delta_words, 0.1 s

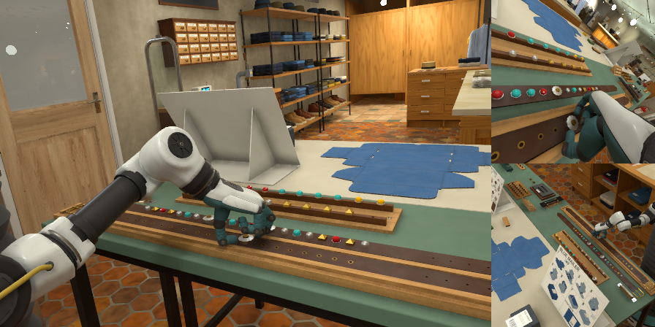R -28 323 620, 5 100 0, 97 -5 23, 19, tips 17 23 107, 18 70 108, 6 44 70, -10 42 61, -21 40 56. Base. Camera 343, -3 27 96, 100 10 0

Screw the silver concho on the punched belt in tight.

R up 1 away 1 ccw 29 open 1t500500500i500500500m500500504r499500502l500499503 B500500500
